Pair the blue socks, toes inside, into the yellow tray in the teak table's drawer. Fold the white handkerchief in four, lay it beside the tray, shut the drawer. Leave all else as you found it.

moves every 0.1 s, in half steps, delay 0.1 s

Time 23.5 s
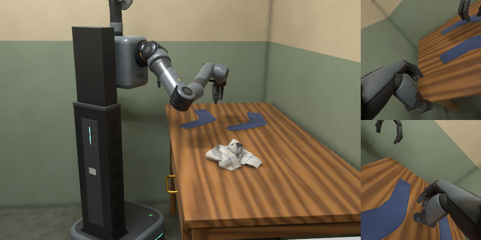C516 R552609720503599517514483598026t517525624i525568625m506568625r485569621e497583615 L483601787502600501406503466066t517494624i527412625m506412625r484411621e378576802

B509499416
B509499415
B509499414
B509499414
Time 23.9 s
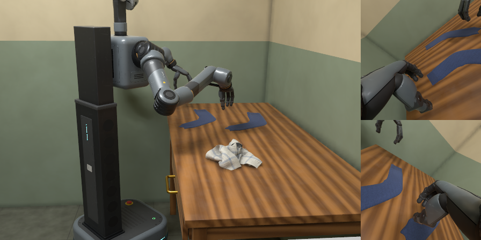C516 R558609687507599516538483591026t517525624i525568625m506568625r485569621e478583599 L509601769503600500400503491066t517494624i527412625m506412625r484411621e411576810

B509499415
B508499415
B508499416
B509499417
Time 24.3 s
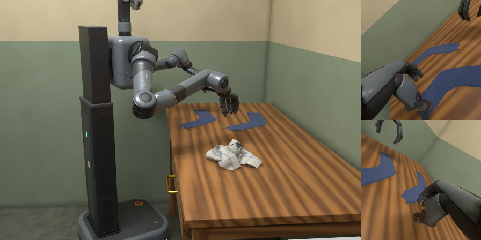C516 R555609652511599513560483578026t517525624i525568625m506568625r485569621e455583589 L529601745503600500402503517066t517494624i527412625m506412625r484411621e445576810

B509499418
B508499420
B508499423
B508499426
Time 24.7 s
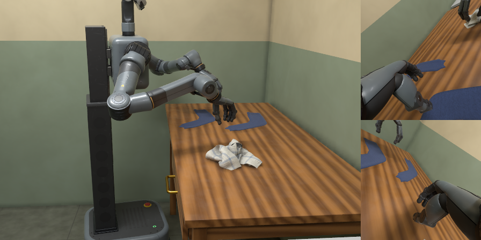C516 R545609622514599510578483560026t517525624i525568625m506568625r485569621e432583585 L542601718502600499409503541066t517494624i527412625m506412625r484411621e476576802

B507499429
B507499432
B507499435
B506499440
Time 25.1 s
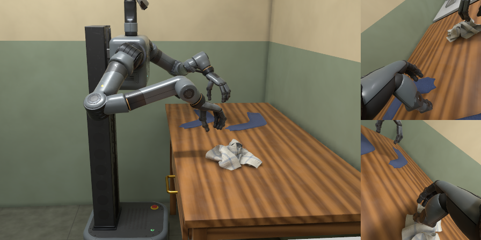C516 R529609597516598507589483542026t517525624i525568625m506568625r485569621e412583586 L548601692502600499420503560066t517494624i527412625m506412625r484411621e501576789

B505499444
B505499448
R500498502 B505500452
B505500457
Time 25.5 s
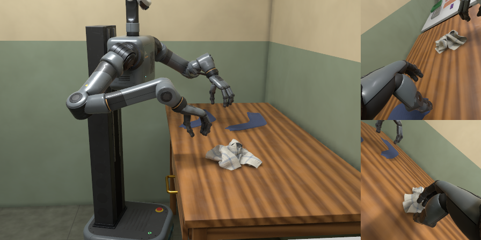C516 R514609581517598504595483526026t517525624i525568625m506568625r485569621e397583590 L548601671502600498431503573066t517494624i527412625m506412625r484411621e518576775

L500500502 B504500462
B503500466
B503500472
B502500477
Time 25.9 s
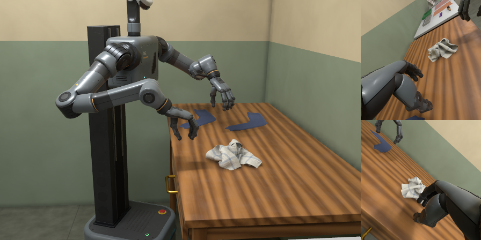C516 R502609572517598502597483515026t517525624i525568625m506568625r485569621e388583593 L546601658502600498440503580066t517494624i527412625m506412625r484411621e527576765

R503500501 B501500483
L501500502 B501500488
B501500493
L501500502
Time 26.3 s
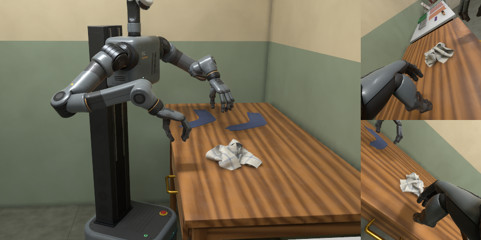C516 R497609569517598502598483511026t517525624i525568625m506568625r485569621e384583595 L545601652502600498444503583066t517494624i527412625m506412625r484411621e531576761

hold
hold
R468536506501500487500
R436572512503502475500
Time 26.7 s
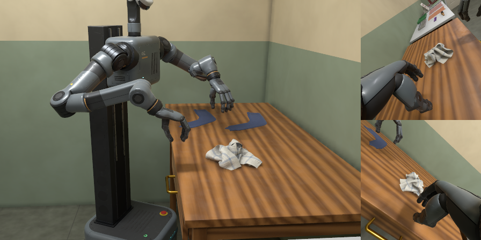C516 R496609569519598501598481511026t517525624i525568625m506568625r485569621e381584599 L545601652502600498444503583066t517494624i527412625m506412625r484411621e531576761

R421584513504504471500
R428582513502504471500
R450582510502502478500
R472580506503502486500
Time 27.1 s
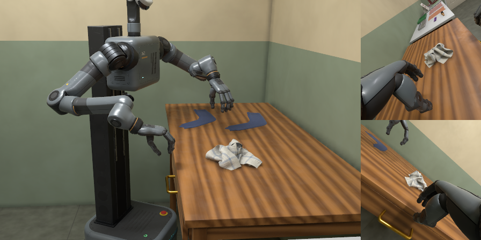C516 R481628571539592503592461507026t517525624i525568625m506568625r485568621e372587622 L545601652502600498444503583066t517494624i527412625m506412625r484411621e531576761

R495580504502500493500
R512580504
R522580502
R524572501500500500500
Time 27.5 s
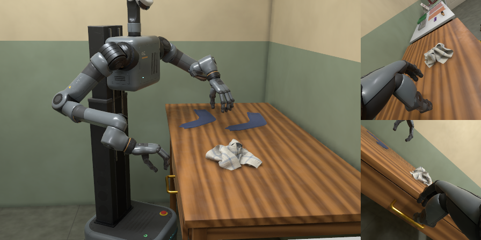C516 R481646572544590504590456507026t517525624i525568625m506568625r485568621e377593624 L545601652502600498444503583066t517494624i527412625m506412625r484411621e531576761

R515544501
hold
R498500501
hold
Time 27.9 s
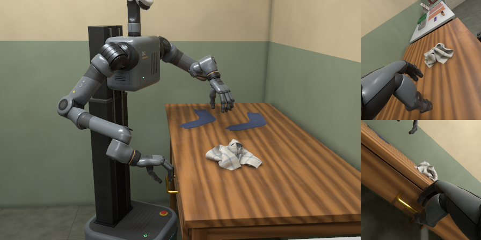C516 R484654573544590504590456507026t517525624i525568625m506568625r485568621e380596624 L545601652502600498444503583066t517494624i527412625m506412625r484411621e531576761

hold
hold
R506516500
R513534501
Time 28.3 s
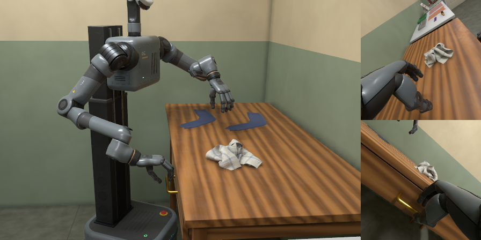C516 R484655573544590504590456507026t517525624i525568625m506568625r485568621e381596624 L545601652502600498444503583066t517494624i527412625m506412625r484411621e531576761

R517538504
R516534502
R511532502
R509530501
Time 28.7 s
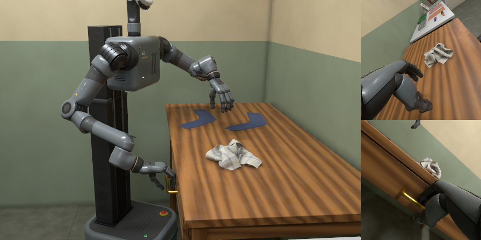C516 R486663573544590504589455507026t517525624i525568625m506567624r485568621e385599624 L545601652502600498444503583066t517494624i527412625m506412625r484411621e531576761

R507520502
hold
R507502502499500503500m500503501
hold
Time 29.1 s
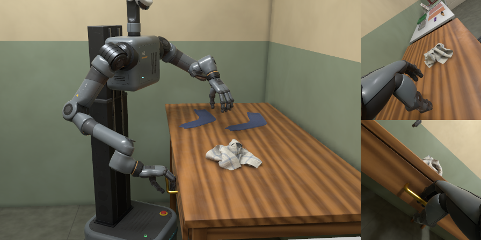C516 R486665573545589503589455506026t517525624i525568625m506566624r485568621e386600624 L545601652502600498444503583066t517494624i527412625m506412625r484411621e531576761

hold
Rt500504500i500497500m500498500r500497500
Rt500506500i500495500m500495500r500495500
Rm500495500r500495500
Rt500505500i500495500m500495500r500495500
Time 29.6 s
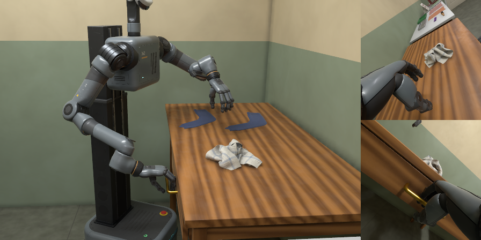C516 R487665573545589503589455506018t517529624i525565625m506563625r486565621e386600624 L545601652502600498444503583066t517494624i527412625m506412625r484411621e531576761

Rt500505500i500495500m500495500r500495500
R502500499t500505500i500495500m500495500r500495500
Rt500505500i499495500m500495500r500494500
Rt500505500i499494500m500495500r501494500 L499500498
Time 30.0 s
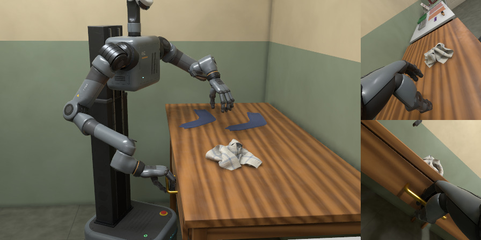C516 R488665573544590503589456507007t517535624i525559625m506556625r486559621e386600623 L545601652502600498444503583066t517494624i527412625m506412625r484411621e531576761

Rt500505500i499494500m500495500r501494500
R498500501t500506500i499494500r500495500
R496500500t500504498i500497498m500500499r501494500
R482502498t501511495i499491496m500498498
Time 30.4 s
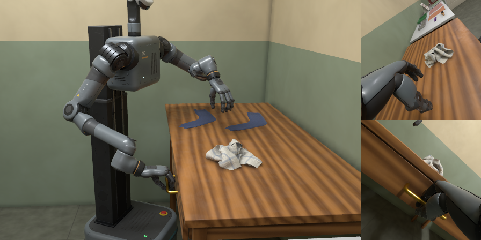C516 R488665573544590503589456507000t517540624i524556626m506551625r487553621e386600623 L545601652502600498444503583066t517494624i527412625m506412625r484411621e531576761

R466502496t502520490i499485493m500495497
R451502495t503525487i498481491m500493496r501493497
R434502495t502515493i499484494m500495498
R419500495t501506498i499488496m500497499r501494497
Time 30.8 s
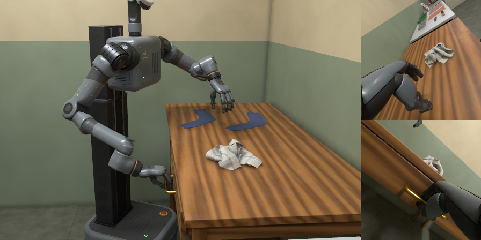C516 R484665573544590503590456507000t518548620i524557625m506551624r487553623e384599624 L546602652501600498444503583066t517494624i527412625m506412625r484411621e531576761

R407502492t500497501i499494498m500499500r500496498
R403502492t499493502i500496499m500501501
R401500493m500501500r500497499
R398502492
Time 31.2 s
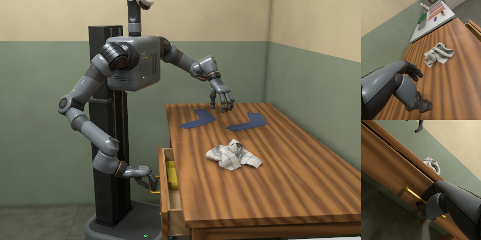C516 R466665571543590503590456507000t518545621i525559626m506552624r487554622e377594630 L545602652501600498444503583066t517494624i527412625m506412625r484411621e531576761

R398502492
R401500493t501509497i499487496m500497499r501493497
R403500492t502520491i498480492m500494497r501492496
R401502493t503524488i498477490m500492496r501491496
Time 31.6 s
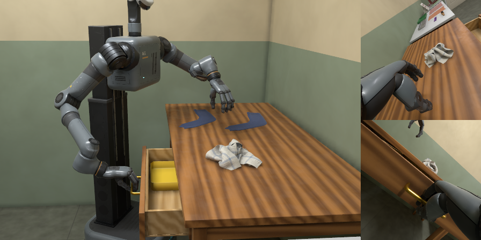C516 R447665570543590503590457507000t518545621i525559626m506552624r487554623e373590634 L545602652501600498444503583066t517494624i527412625m506412625r484411621e531576761

R398502492t502517491i498481492m500493496r501494497
R398502492t501508496i499486495m500496498r500496498e483480500 L497498503
R403500492t500500499i499491497m500498499r500497499
R410500494t499492502i500496499m500501500r500498499
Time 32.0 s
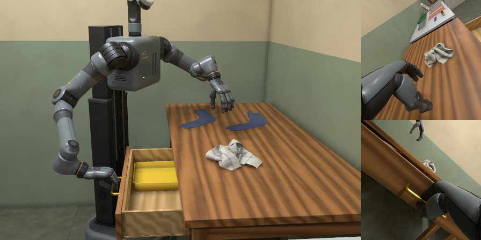C516 R431665569543590503590456507000t517550619i524557625m506551624r487552621e371588634 L545602652501600498444503583066t517494624i527412625m506412625r484411621e531576761

R421502494t499492502m500501501r500498499 L497498499
R432502496
R441500497r500497499
R456500498t500508497i499487496m500497498r500496498
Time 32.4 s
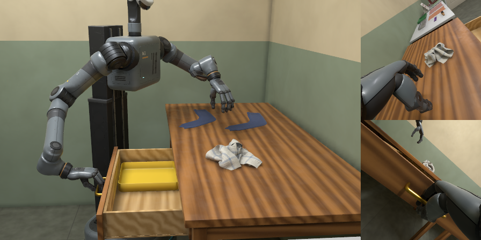C516 R416665568543590503590456507000t517542621i525560626m506553625r487555622e369586633 L545602652501600498444503583066t517494624i527412625m506412625r484411621e531576761

Rt502520491i498480492m500493496r500494497
Rt503525488i498477491m500492496r501493497
Rt502517492i498481493m500493497r500496498
Rt501510495i499485494m500495497r500498499
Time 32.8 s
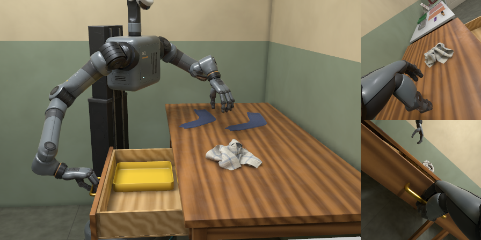C516 R413665567543590503590456507000t517550619i524557625m506552624r487553621e369586633 L545602652501600498444503583066t517494624i527412625m506412625r484411621e531576761

Rt500501498i499491496m500500498r500502500
Rt499486502i500503499m500508501r499506500
Rt498476504i501511500m500512501r499511501
Rt498476504i501511500m500510501r499509500
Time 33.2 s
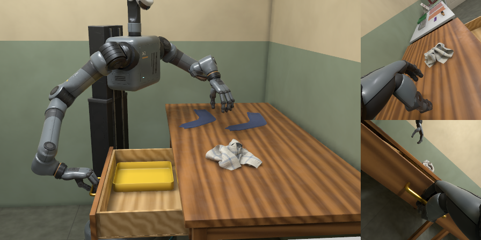C516 R412666567543590503590457507004t517540620i525562625m506558624r486559621e369585633 L545601652502600498444503583066t517494624i527412625m506412625r484411621e531576761

Ri501509500m500510501r499506499
Rt500494501m500506500r499508499
Ri500501500r499508500
R500496500t501500501i500498500r499507500
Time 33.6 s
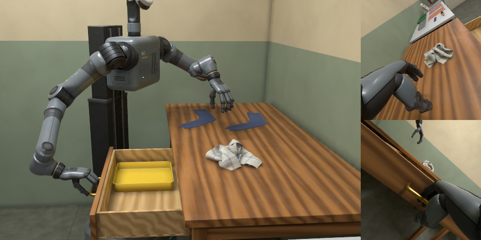C516 R411665567543590503590456507028t515525623i526571625m506568625r485569620e368585633 L545601652502600498444503583066t517494624i527412625m506412625r484411621e531576761

R504484500r500500501
R507470502i500498500r500497500
R501456502t501501500
R500446500
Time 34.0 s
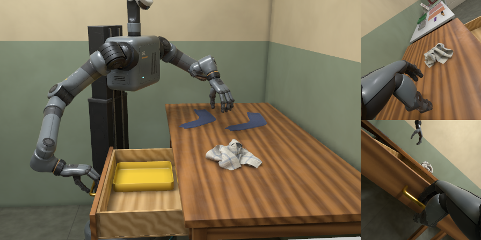C516 R412659567543590503590457507027t516525623i525569625m506568625r485569621e366583636 L545601652502600498444503583066t517494624i527412625m506412625r484411621e531576761

R513436501r500499500e490486523
R529430502e503504535
R549426505e518522540
R567426506501500504500e519522533
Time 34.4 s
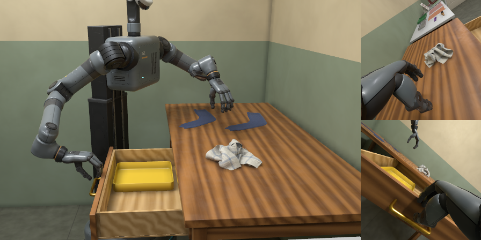C516 R418644568543590503590457507025t517526623i525567625m506567624r486568621e367583643 L545601652502600498444503583066t517494624i527412625m506412625r484411621e531576761

R584436506499500509500
R597446508499500513500e501502502
R607452510499500515500e514518492
R615454509498500518500e517524476
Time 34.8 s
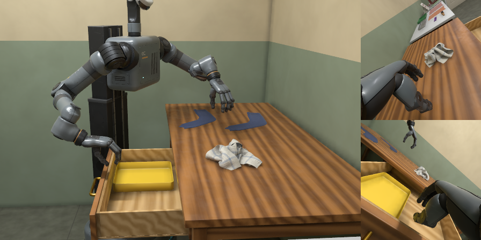C516 R439631570534594503594466507026t517526623i525568625m506568624r486568621e369585644 L545601652502600498444503583066t517494624i527412625m506412625r484411621e531576761

R617456509498500518500 L503502501
R618460511498498516500 L505502509
R616470513499496513500 L515504522
R615480516499494509500 L525508538500502500500
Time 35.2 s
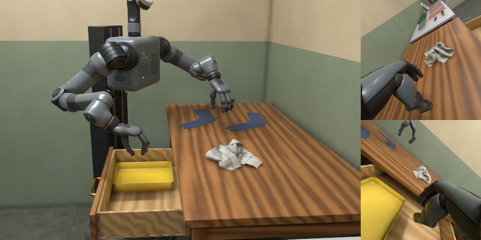C516 R464623572522598502597478509026t517526623i525568625m506568624r486568621e372589630 L547602654502600498444503583066t517494624i527412625m506412625r484411621e530576764

R616490522498492505500 L537512557500504500500
R617498530497488503500e559534430 L546514570
R615500542497486503500e566534438 L550516575500502500500
R607500551497488503500 L550516575500502500500
